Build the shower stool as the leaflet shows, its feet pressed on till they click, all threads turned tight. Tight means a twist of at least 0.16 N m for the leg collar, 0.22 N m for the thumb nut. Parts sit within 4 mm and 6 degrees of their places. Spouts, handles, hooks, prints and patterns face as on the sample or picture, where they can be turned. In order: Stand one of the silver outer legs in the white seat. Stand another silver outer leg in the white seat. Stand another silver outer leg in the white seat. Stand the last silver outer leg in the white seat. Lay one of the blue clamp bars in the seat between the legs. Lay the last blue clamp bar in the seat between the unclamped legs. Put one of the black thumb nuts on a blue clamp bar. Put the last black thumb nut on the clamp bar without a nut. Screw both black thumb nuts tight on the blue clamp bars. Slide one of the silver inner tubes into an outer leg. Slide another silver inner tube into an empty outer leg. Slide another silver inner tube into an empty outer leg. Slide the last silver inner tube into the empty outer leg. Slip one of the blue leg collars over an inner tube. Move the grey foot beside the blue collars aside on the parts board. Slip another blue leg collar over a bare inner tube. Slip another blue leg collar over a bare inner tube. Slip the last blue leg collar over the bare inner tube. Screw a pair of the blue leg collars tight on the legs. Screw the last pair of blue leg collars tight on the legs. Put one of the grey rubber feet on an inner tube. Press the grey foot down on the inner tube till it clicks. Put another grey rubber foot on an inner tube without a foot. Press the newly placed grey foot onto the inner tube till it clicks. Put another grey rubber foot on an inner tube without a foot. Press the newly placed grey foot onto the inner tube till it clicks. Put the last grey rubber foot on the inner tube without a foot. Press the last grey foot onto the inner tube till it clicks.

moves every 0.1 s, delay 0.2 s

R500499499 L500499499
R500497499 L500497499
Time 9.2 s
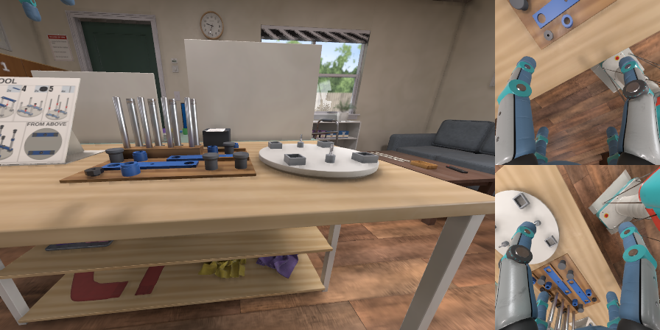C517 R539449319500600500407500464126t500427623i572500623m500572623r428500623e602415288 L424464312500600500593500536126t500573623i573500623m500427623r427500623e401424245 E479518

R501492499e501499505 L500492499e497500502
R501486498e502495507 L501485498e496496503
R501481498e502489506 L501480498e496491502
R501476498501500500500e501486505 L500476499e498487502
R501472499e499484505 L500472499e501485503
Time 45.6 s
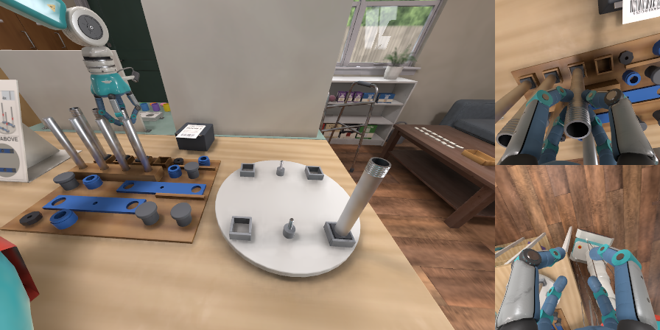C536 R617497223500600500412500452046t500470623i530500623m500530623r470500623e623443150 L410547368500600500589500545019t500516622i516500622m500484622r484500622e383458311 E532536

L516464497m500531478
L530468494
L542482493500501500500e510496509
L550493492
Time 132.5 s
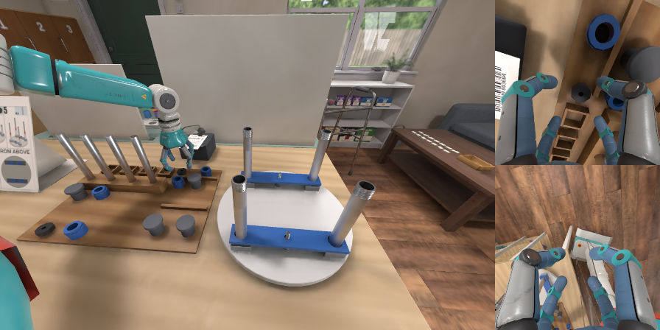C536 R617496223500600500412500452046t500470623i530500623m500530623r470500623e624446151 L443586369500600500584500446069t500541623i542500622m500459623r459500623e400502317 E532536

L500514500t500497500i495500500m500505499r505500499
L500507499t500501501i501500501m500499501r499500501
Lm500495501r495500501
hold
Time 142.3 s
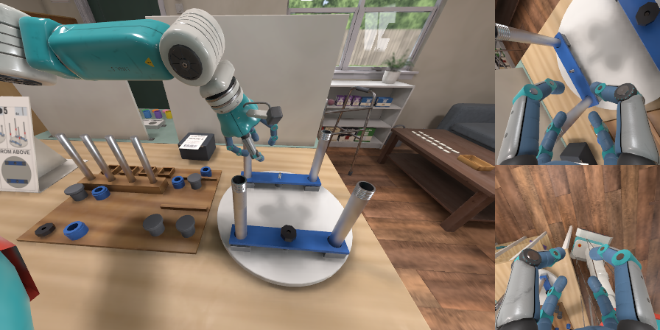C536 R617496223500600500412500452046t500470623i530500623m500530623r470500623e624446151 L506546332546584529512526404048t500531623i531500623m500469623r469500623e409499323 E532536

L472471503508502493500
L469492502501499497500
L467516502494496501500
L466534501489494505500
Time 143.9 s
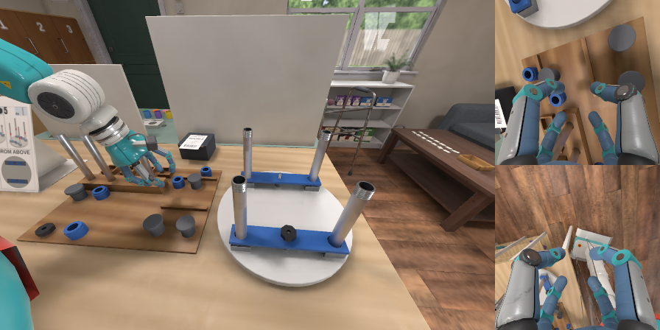C536 R617496223500600500412500452046t500470623i530500623m500530623r470500623e624446151 L443569328531594515544500410048t500531623i531500623m500469623r469500623e373473302 E532536

L450516485493488506500
L448514484494488506500
L448511484494488506500
L448508484494489506500
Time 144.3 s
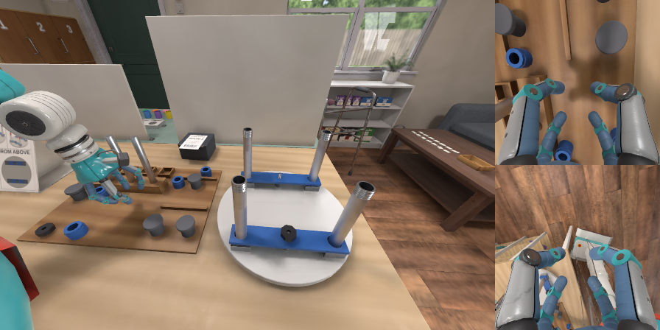C536 R617496223500600500412500452046t500470623i530500623m500530623r470500623e624446151 L421578322521597508559494420048t500531623i531500623m500469623r469500623e371468298 E532536

L448505484496489506500
L448502484497489507500
L449500484497489507500
L453500485498490506500
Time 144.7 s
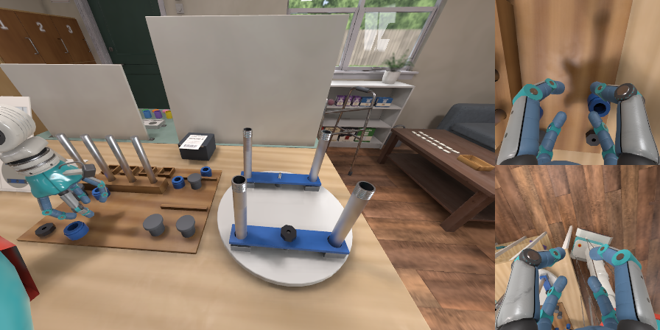C536 R617496223500600500412500452046t500470623i530500623m500530623r470500623e624446151 L399582315511599503573494432048t500531623i531500623m500469623r469500623e370463295 E532536

L463499488499492505500
L475499492499495504500
L487499496
hold
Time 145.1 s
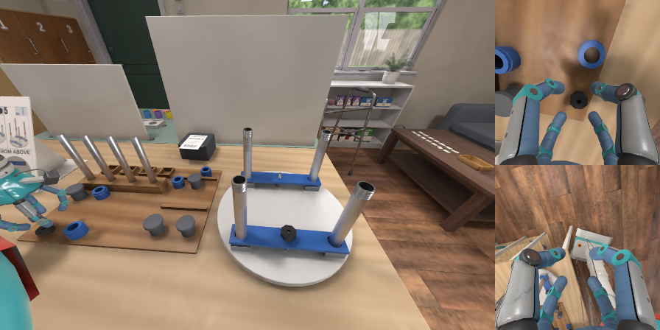C536 R617496223500600500412500452046t500470623i530500623m500530623r470500623e624446151 L379583309502600501582499443048t500531623i531500623m500469623r469500623e369458294 E532536

hold
L500499500
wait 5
L500506500
L499512500500499500500
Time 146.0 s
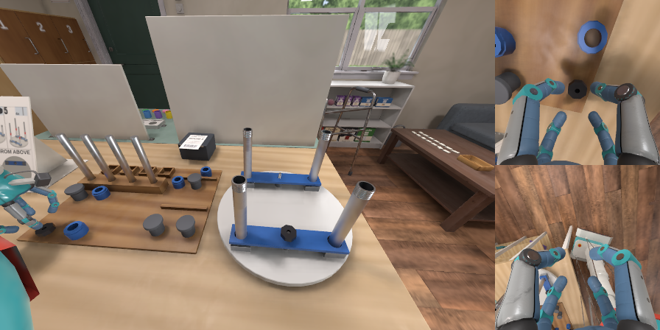C536 R617496223500600500412500452046t500470623i530500623m500530623r470500623e624446151 L376583308500600500583500445048t500531623i531500623m500469623r469500623e369458293 E532536

L498517500
L498519500
L499517499
L500513500
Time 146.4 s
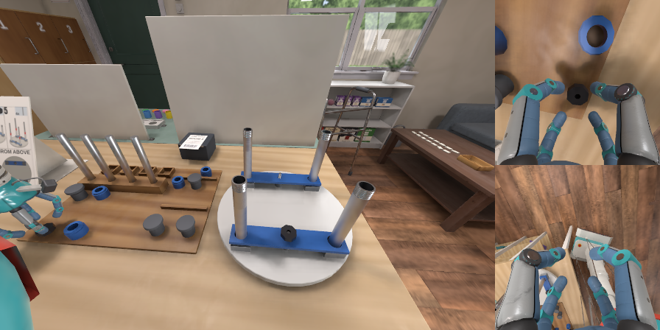C536 R617496223500600500412500452046t500470623i530500623m500530623r470500623e624446151 L375590308500600500584500445048t500531623i531500623m500469623r469500623e368465293 E532536

L500507500
hold
hold
Lt500496500i495500500m500504500r504500500
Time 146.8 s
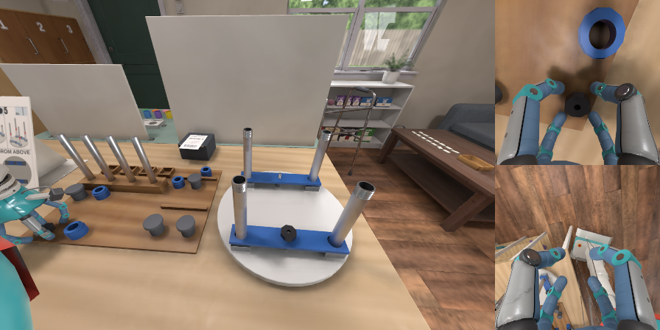C536 R617496223500600500412500452046t500470623i530500623m500530623r470500623e624446151 L375594308500600500584500445048t500531623i531500623m500469623r469500623e367469293 E532536

Lt500495500m500505500r505500500
Lt500495500i494500500r505500500
Lt500495500i494500500m500505500r505500500
Lt500495500i494500500m500505500r505500500
Lt500495500i494500500m500505500r505500500
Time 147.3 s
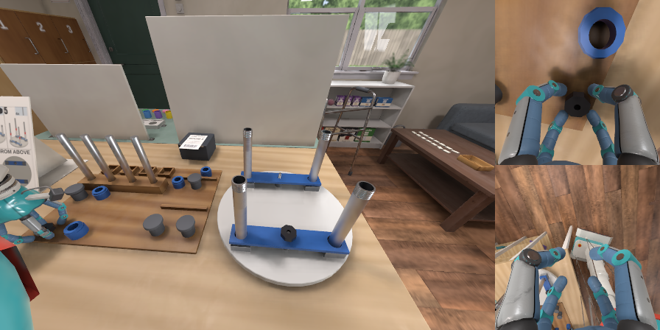C536 R617496223500600500412500452046t500470623i530500623m500530623r470500623e624446151 L375594308500600500584500445040t500526623i527500623m500473623r473500623e367469293 E532536

Lt500495500i494500500m500505500r505500500
Li499500500m500505500r501500500
Lt500496498i493500497m500506498r506500497
Lt500492495i487500493m500512494r513500494
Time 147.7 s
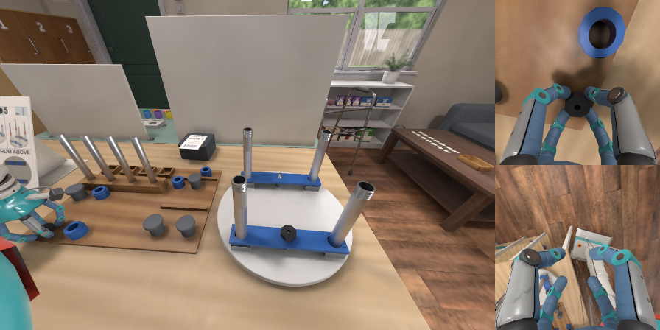C536 R617496223500600500412500452046t500470623i530500623m500530623r470500623e624446151 L375593308500600500584500445030t500521624i521500624m500477624r478500624e367469293 E532536

L500498500t500488494i482500491m500517492r518500492
L501490500t500489495m500516492
L504480501
L517473503500498500500r516500493
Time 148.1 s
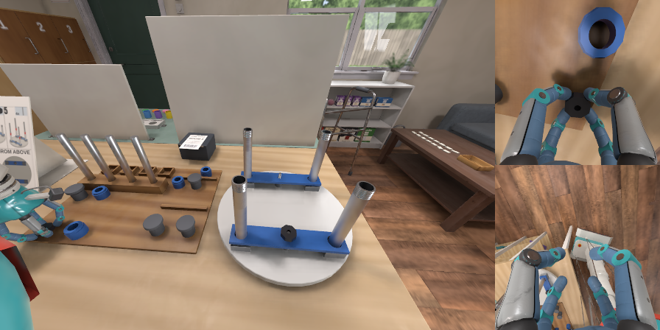C536 R617496223500600500412500452046t500470623i530500623m500530623r470500623e624446151 L375593308500600500584500445028t500520623i520500623m500479623r479500623e367469293 E532536

L531471506500495500500
L542473508500494500500
L547476507500493500500
L549478505500493500500
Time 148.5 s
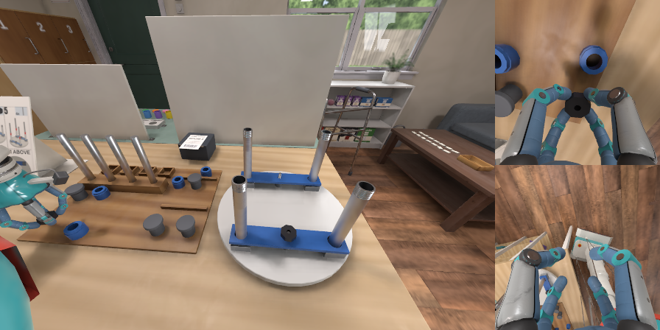C536 R617496223500600500412500452046t500470623i530500623m500530623r470500623e624446151 L384582310500600500586500449028t500520623i520500623m500479623r479500623e369460294 E532536

L550478504500493500500
L551478503500493500500
L550478503501493499500
L550478502501493499500e504513509
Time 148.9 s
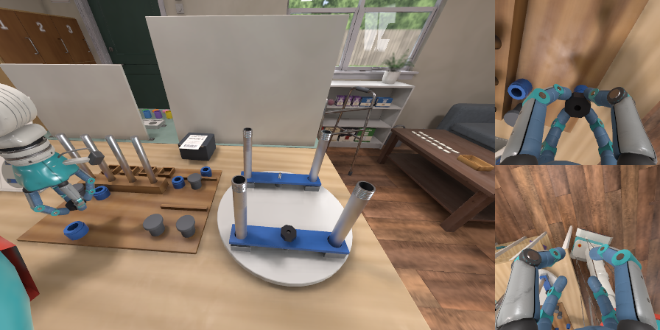C536 R617496223500600500412500452046t500470623i530500623m500530623r470500623e624446151 L406573312500600500591500458028t500520623i520500623m500479623r479500623e371458296 E532536

L550479501500493500500e505521512
L550479500500492500500e507527514
L550479500500492499500
L550478501500493499500
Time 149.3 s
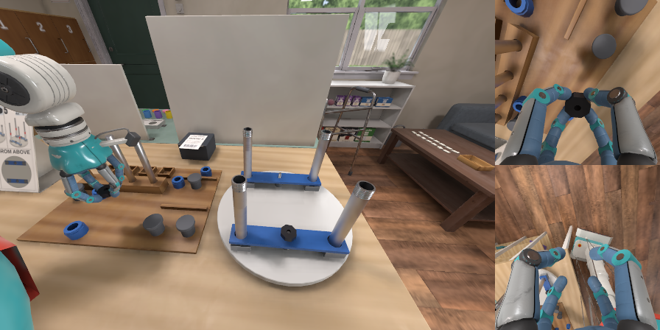C536 R617496223500600500412500452046t500470623i530500623m500530623r470500623e624446151 L430563313500600500595500470028t500520623i520500623m500479623r479500623e373466301 E532536

L550478502500493500500
L550478502500493500500
L550479504500492500500
L550480505500491499500
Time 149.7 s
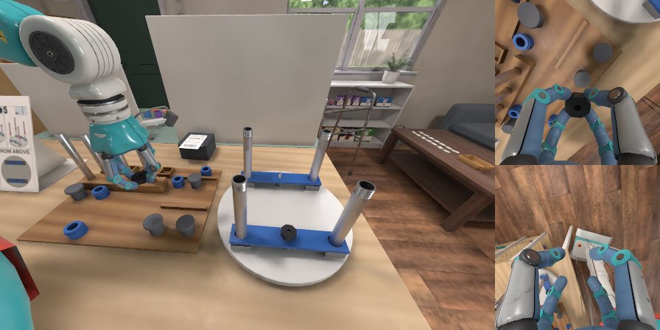C536 R617496223500600500412500452046t500470623i530500623m500530623r470500623e624446151 L449555314500600500598500478028t500520623i520500623m500479623r479500623e378478308 E532536

L551483506500491499500
L551486509500492500500
L551490512500493500500
L551494515500493500500
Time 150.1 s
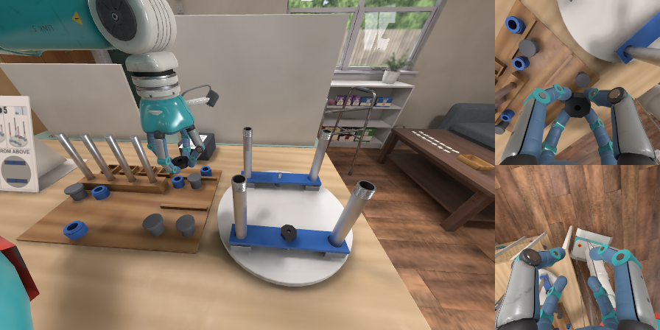C536 R617496223500600500412500452046t500470623i530500623m500530623r470500623e624446151 L471547317500600500600500490028t500520623i520500623m500479623r479500623e396492319 E532536

L550497517500493500500
L549501520500493499500
L547504524500493499500
L542508530500492500500
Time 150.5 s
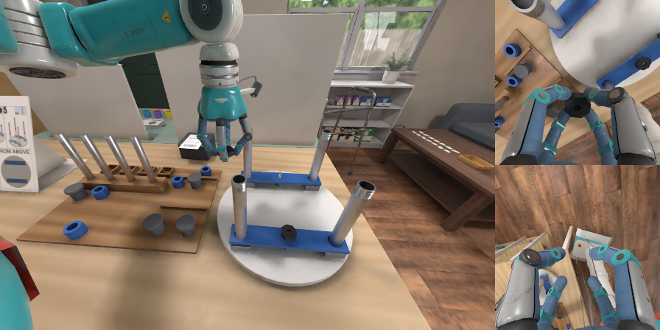C536 R617496223500600500412500452046t500470623i530500623m500530623r470500623e624446151 L493545324500600500600500501028t500520623i520500623m500479623r479500623e418498327 E532536

L537513534500492500500
L533521532500493499500
L530527528501495499500
L525534521501497500500
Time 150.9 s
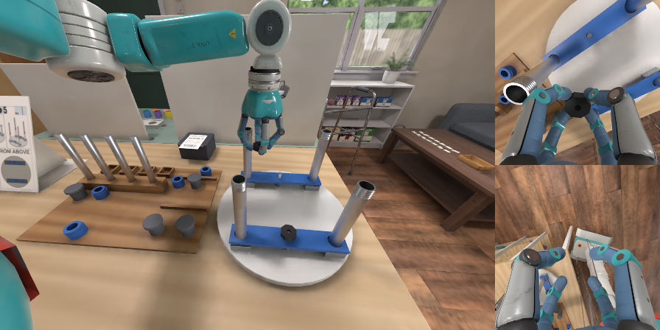C536 R617496223500600500412500452046t500470623i530500623m500530623r470500623e624446151 L511551337499600499599501512028t500520623i520500623m500479623r479500623e437500329 E532536

L520538514501498500500
L512533508
L506523505
L502511502
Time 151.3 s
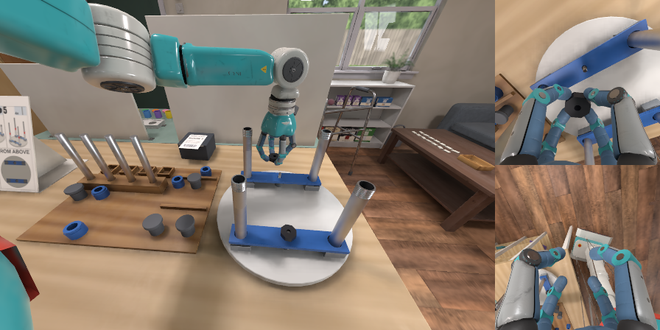C536 R617496223500600500412500452046t500470623i530500623m500530623r470500623e624446151 L521566346499600500599501517028t500520623i520500623m500479623r479500623e451503326 E532536

hold
hold
hold
hold
hold
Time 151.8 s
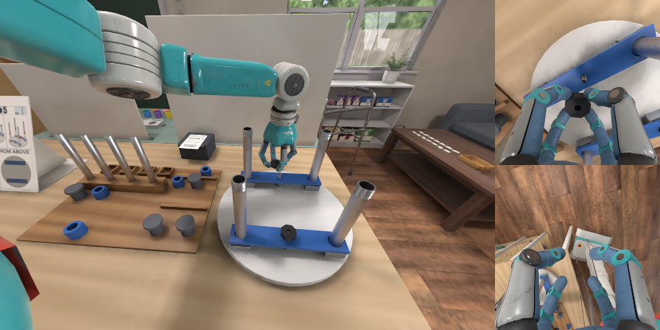C536 R617496223500600500412500452046t500470623i530500623m500530623r470500623e624446151 L522570347500600500599500517028t500520623i520500623m500479623r479500623e454506324 E532536

hold
L499498499i484501493
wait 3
L504502501499499500500
L508506503
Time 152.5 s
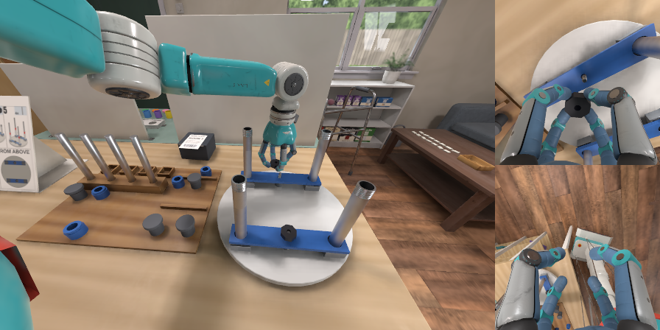C536 R617496223500600500412500452046t500470623i530500623m500530623r470500623e624446151 L522570347500600500599500517028t500520623i520500623m500479623r479500623e454506324 E532536

L510508503500500501500
L509508503
L506508502500500501500
L502508500
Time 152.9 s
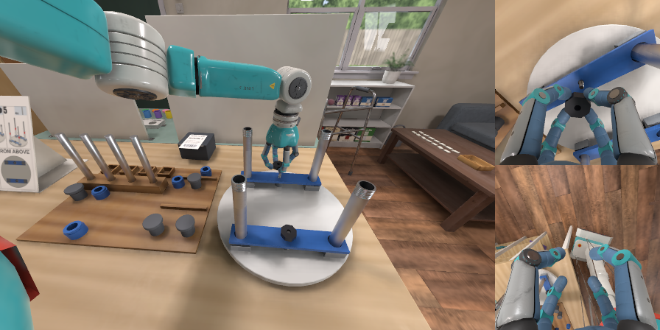C536 R617496223500600500412500452046t500470623i530500623m500530623r470500623e624446151 L525573348499600500598501517028t500520623i520500623m500479623r479500623e458506323 E532536

L501505499
L500501499
hold
L499498500
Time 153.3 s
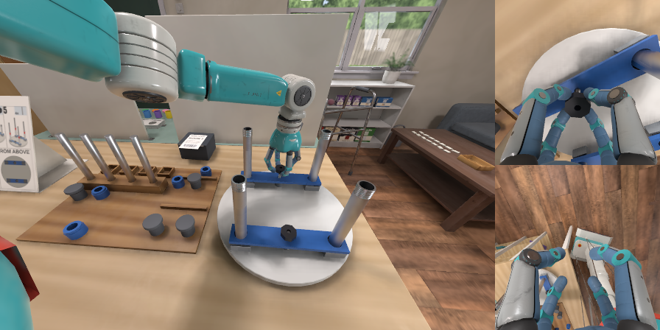C536 R617496223500600500412500452046t500470623i530500623m500530623r470500623e624446151 L527576348498600499598502518028t500520623i520500623m500479623r479500623e463506321 E532536

hold
L500501500
L500503500
L500503499
L499503499
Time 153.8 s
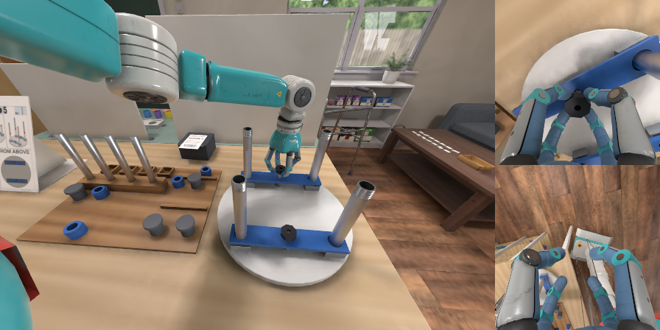C536 R617496223500600500412500452046t500470623i530500623m500530623r470500623e624446151 L527577348498600500598502517028t500520623i520500623m500479623r479500623e463506321 E532536

L499504499
L499504499
L500503499
L500503499
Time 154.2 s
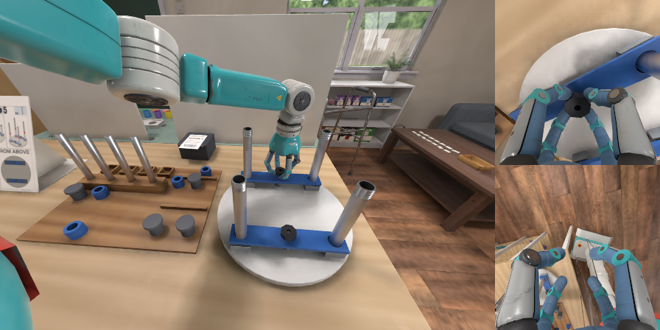C536 R617496223500600500412500452046t500470623i530500623m500530623r470500623e624446151 L527579349498600500598502518028t500520623i520500623m500479623r479500623e463507320 E532536

L499504499
L499503499
L499498499
hold
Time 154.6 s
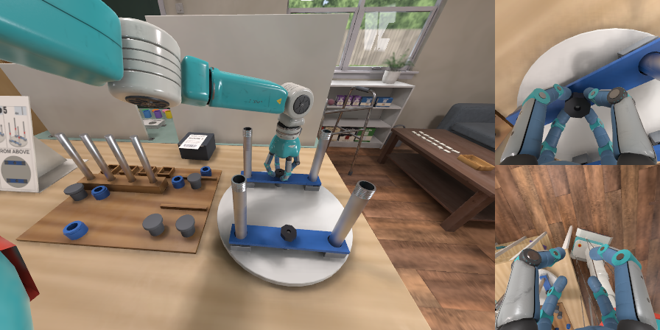C536 R617496223500600500412500452046t500470623i530500623m500530623r470500623e624446151 L527580349499600500598501518028t500520623i520500623m500479623r479500623e464508320 E532536

hold
hold
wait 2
R493502504500496500500i501500500m500501500
R485506510500492500500
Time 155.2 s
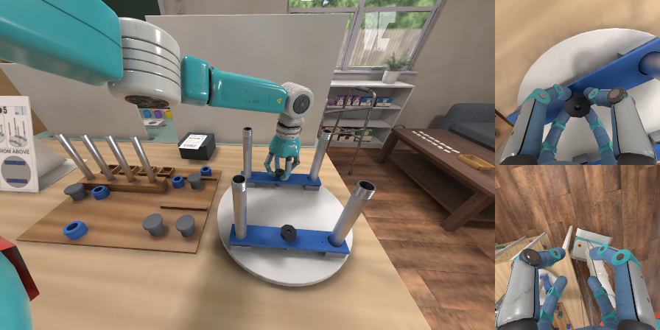C536 R617496223500600500412500452046t500470623i530500623m500530623r470500623e624446151 L527580349498600500598502518028t500520623i520500623m500479623r479500623e464508320 E532536

R476511517500487500500
R470515521500484500500
R465517524500482500500 Li484501493r516501493
R463517524500481500500 Li484501493r516501493
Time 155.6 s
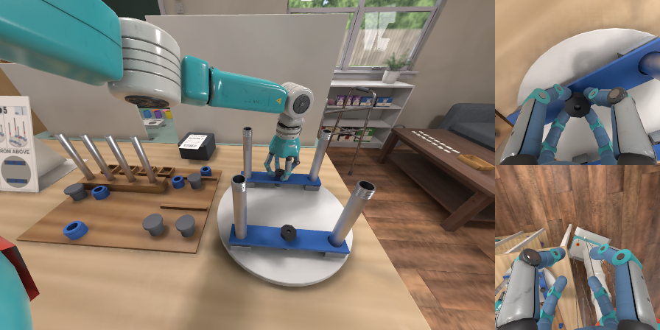C536 R609500229500600500420500440047t500470623i530500623m500530623r470500623e630453161 L527580349498600500598502518028t500520623i520500623m500479623r479500623e464508320 E532536

R462517523500480500500 Li484501493r516501493
R462517522500480500500 Li484501493r516501493
R462517522501481500500 Li484501493r516501493
R461517523501481500500 Li484501493r516501493
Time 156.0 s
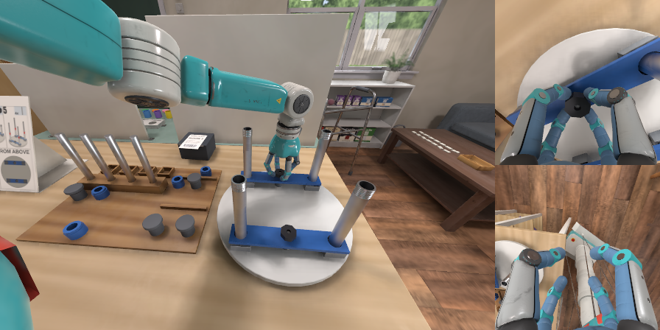C536 R595507238500600500437499422047t500470623i530500623m500530623r470500623e634462177 L527580349498600500598502518028t500520623i520500623m500479623r479500623e464508320 E532536

R461518523500481500500e492519554 Li484501493r516501493
R462517523500481500500 Li484501493r516501493
R462517522501480500500 Li484502493r516502493
R462517522501480500500 Li484502493r516502493
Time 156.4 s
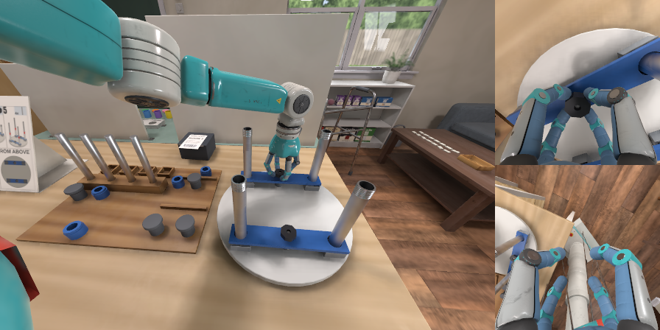C536 R579515248500600500462500407047t500470623i530500623m500530623r470500623e633472201 L527580349498600500598502518028t500520623i520500623m500479623r479500623e464508320 E532536

R462517523500481500500 Li484502493r516502493
R463517524500481500500 Li484502493r516502493
R464517525500481500500 Li484502493r516502493
R465517526500481500500 Li484502493r516502493
